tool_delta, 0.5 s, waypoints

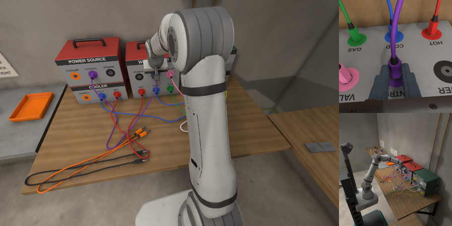R -75 461 707, -9 88 47, -98 -1 -19, 18. Base. Head -15 47. Camera 624, 0 73 69, 100 0 0

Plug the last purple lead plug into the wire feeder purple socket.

R492501505501498501482 B500500500
